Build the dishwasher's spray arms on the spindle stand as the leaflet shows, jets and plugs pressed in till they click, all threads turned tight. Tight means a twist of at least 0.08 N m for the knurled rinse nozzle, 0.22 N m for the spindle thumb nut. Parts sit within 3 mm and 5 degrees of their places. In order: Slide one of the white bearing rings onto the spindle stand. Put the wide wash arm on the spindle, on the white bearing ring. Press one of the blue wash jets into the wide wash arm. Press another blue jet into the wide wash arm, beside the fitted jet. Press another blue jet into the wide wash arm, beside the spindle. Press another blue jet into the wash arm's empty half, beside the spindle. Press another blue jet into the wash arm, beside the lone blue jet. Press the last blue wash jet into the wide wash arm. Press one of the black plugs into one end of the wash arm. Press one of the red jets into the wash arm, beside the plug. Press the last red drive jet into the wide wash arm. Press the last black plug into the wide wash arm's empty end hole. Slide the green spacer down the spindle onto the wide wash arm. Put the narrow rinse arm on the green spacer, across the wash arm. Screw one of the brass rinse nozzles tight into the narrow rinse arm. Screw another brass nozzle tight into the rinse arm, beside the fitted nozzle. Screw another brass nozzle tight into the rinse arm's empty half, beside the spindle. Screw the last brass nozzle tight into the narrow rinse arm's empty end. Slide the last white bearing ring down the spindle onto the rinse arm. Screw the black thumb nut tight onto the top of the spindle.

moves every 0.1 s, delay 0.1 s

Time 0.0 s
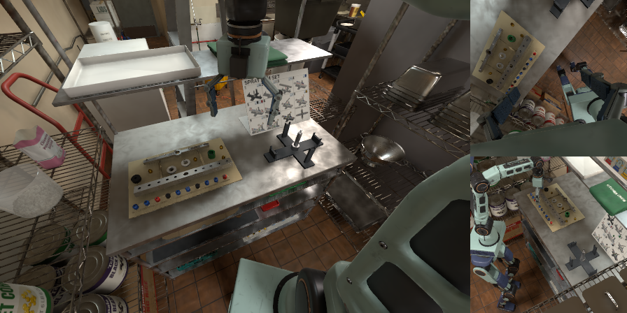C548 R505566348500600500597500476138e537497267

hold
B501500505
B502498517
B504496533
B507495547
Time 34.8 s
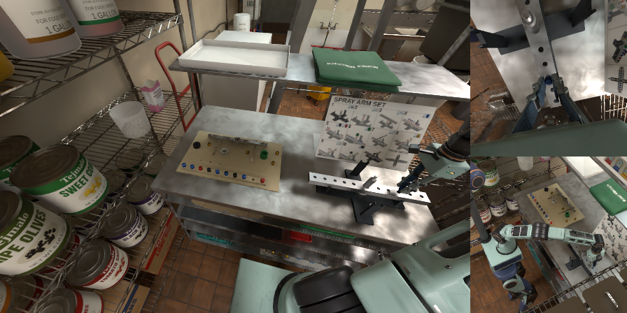C548 R661639339500600500523500597017e610536276

R500507500
R500506500
hold
hold
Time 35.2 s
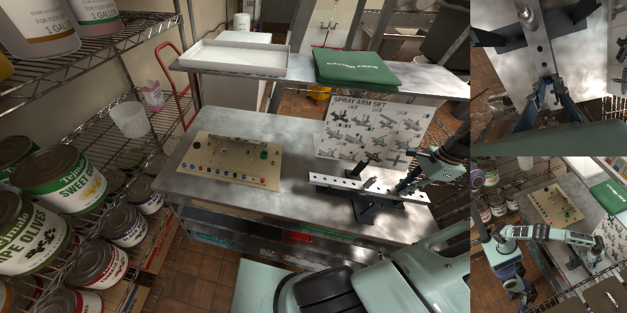C548 R661642339500600500523500597017e611537276

hold
R500503500
R500507500
R500508500
R500510500
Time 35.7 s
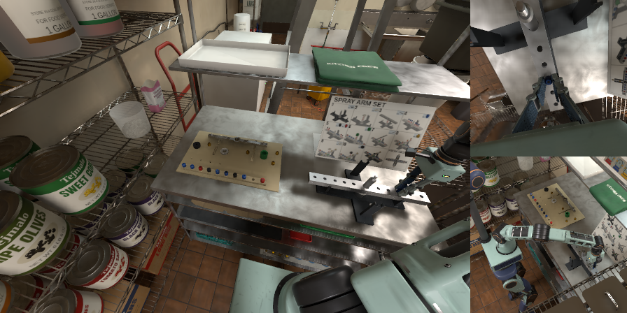C548 R662642340500600500523500597017e611537276

R500511500
hold
hold
R500509500
R500506500
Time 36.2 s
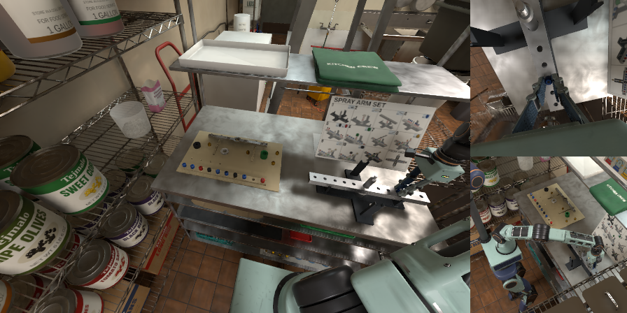C548 R662643340500600500523500597017e612538277

R500503500
R500499500
R500496500
R500495500
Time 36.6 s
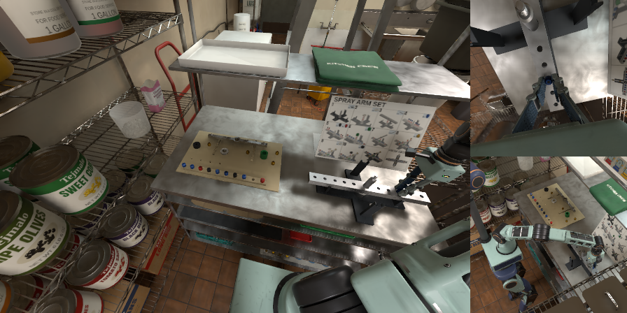C548 R661642339500600500523500597017e611537276

hold
hold
hold
hold
R500499500500500500510
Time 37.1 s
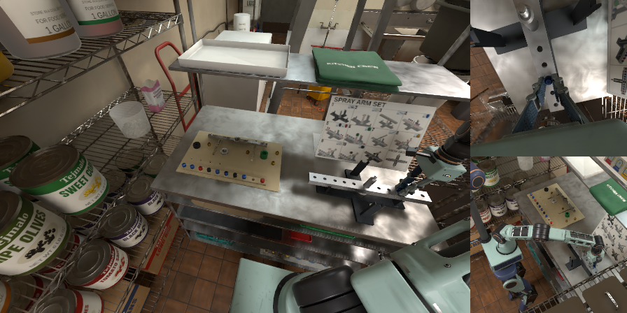C548 R661642339500600500523500597017e611537276

hold
hold
hold
hold
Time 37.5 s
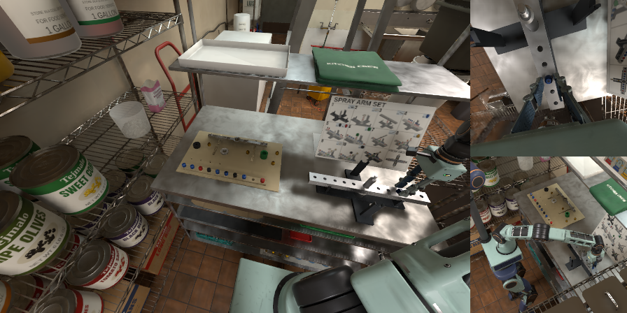C548 R661641339500600500523500597028e611537276

hold
R494488501500500500506
R487475502
R473470504
R461472507
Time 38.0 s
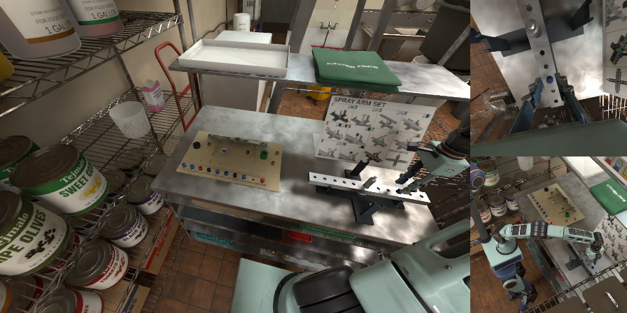C548 R658634340500600500523500597034e608533275

R454475508
R452478508
R451486509e478480498
R450494509e481484499
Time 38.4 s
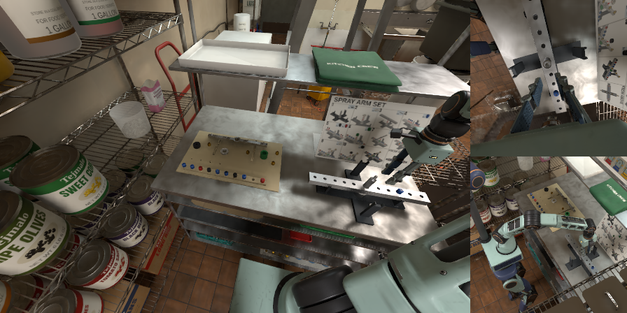C548 R638624344501600501523499597034e597520274

R449501509
R448505510
R449508509
R449510509
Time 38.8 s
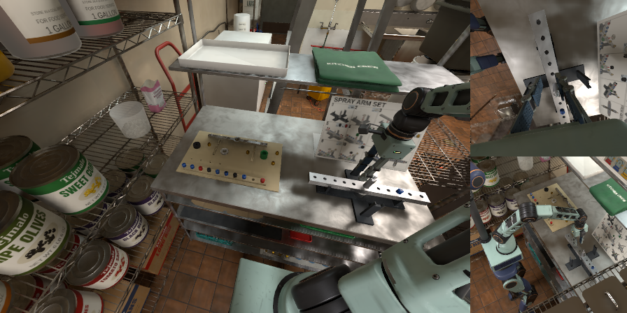C548 R615625348501600500523500597034e588514274

R449510509
R449509509
R449509509500500501500
R449510509
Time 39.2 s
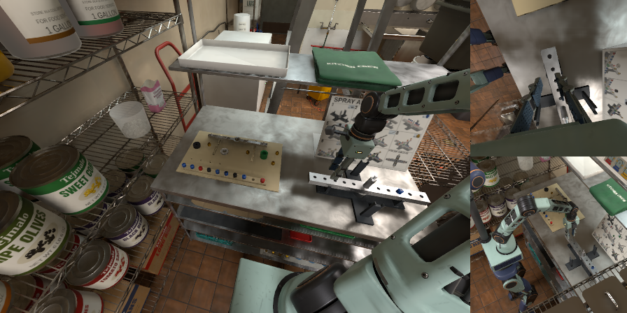C548 R592629352501600500523500597034e580511279

R449510509
R449509509
R449509509
R449510509e489504517
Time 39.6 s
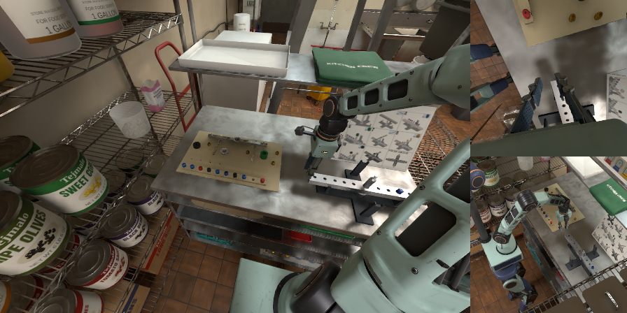C548 R572633356501600500523500597034e574510285

R449510509e489505518
R449509509
R449509509
R449509509
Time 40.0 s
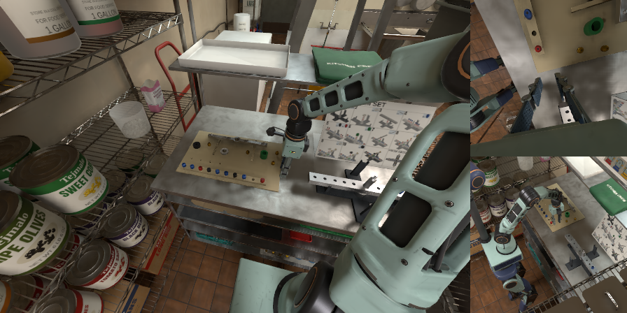C548 R547637360501600500523500597034e567511294

R449509509
R449509509
R450509509
R453509508
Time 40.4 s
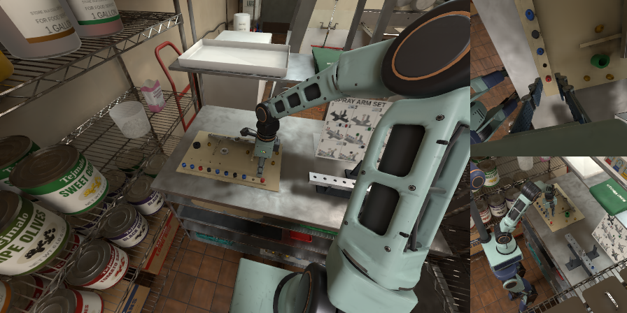C548 R524641364501600500523500597034e559515304

R465506506
R478504504
R490502501
hold
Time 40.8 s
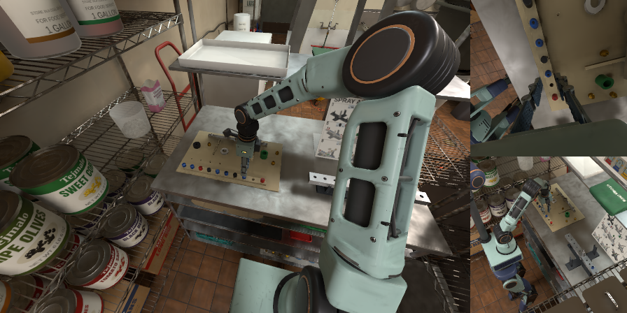C548 R511644366501600500523500597034e551519311

hold
hold
hold
R501508500
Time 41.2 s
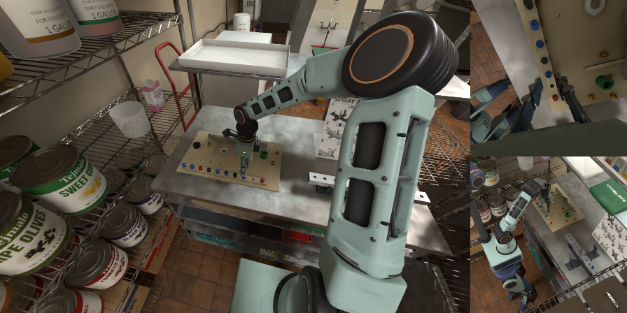C548 R510644366500600500523500597034e551519311

R501516500
R501521501
R500520500
R500516500
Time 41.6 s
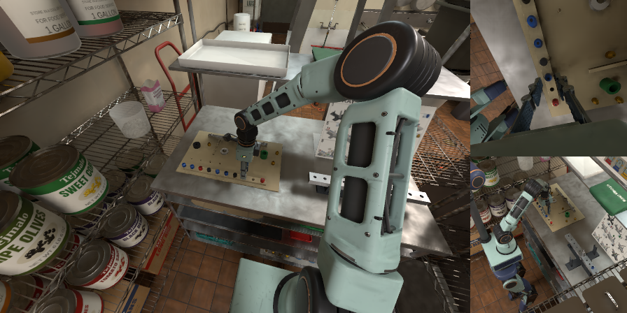C548 R511651367500600500523500597034e550522314

R500511500
R500505500
hold
hold
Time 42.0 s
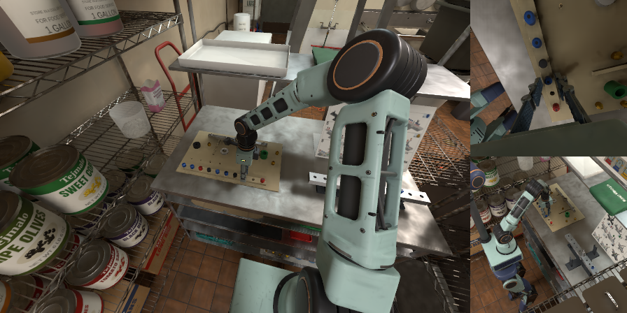C548 R511655366500600500523500597034e550524316

R501500500500500500466
hold
hold
hold
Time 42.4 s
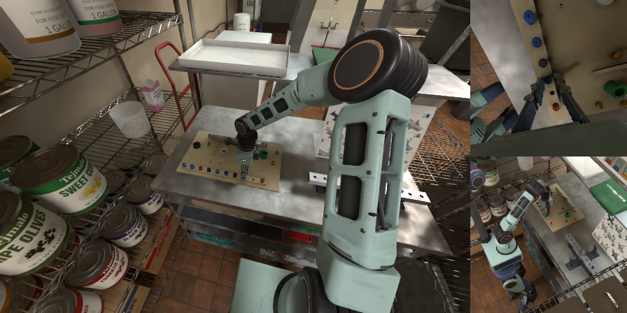C548 R511655366500600500523500597019e550524316

hold
hold
hold
hold
R500486500
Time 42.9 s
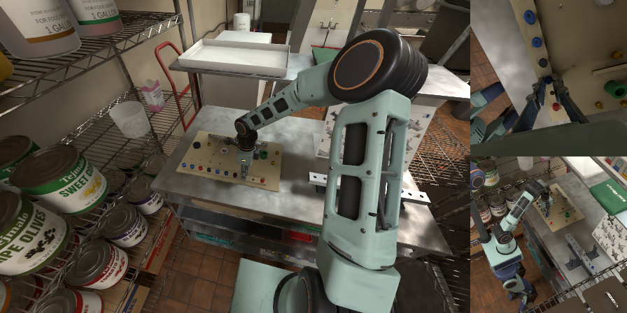C548 R511655366500600500523500597017e550524316

R503472499e509488486
R515466497e515483479
R530468495
R542476493
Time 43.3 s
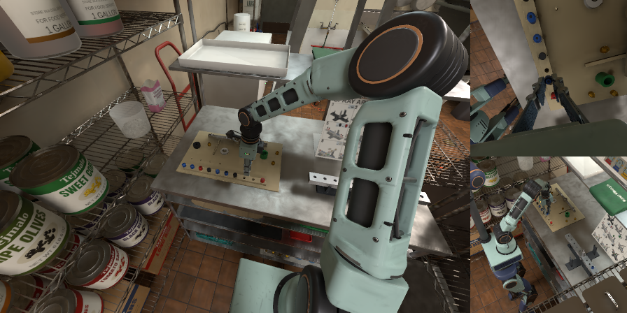C548 R516644366500600501523499597017e553519310

R549486492
R551491491
R552491491
R552490491
